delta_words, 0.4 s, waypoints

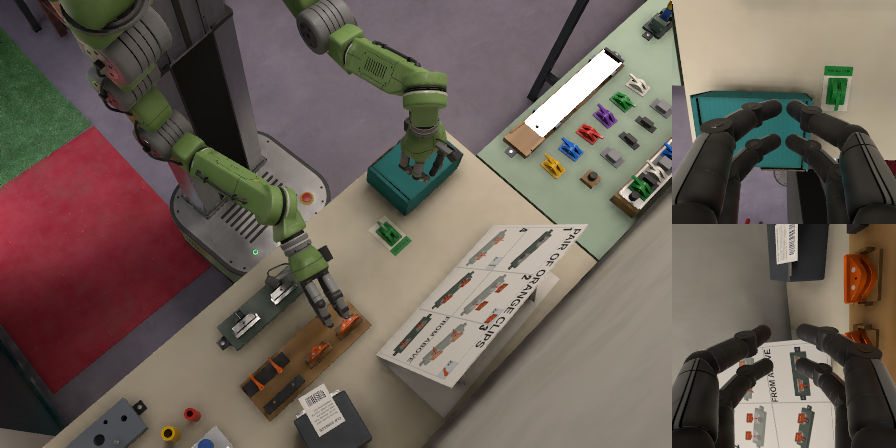R 7 1228 301, 47 37 -80, -19 93 32, 22, tips 18 -19 146, 18 19 147, -18 19 147, -18 -19 146. L 199 1200 619, 12 99 -12, -72 0 -70, 3, tips 19 9 147, 18 -10 147, -18 -10 147, -18 10 146. Base. Camera 1364, 1 93 38, 100 -1 0

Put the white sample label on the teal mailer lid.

R right 4 up 1 away 1 tipaway 0 open 1t500500500i500499500m500500500r500500500 L right 4 down 1 away 1 tipaway 0t500500500i500500500m500500500r500500500 B500414501
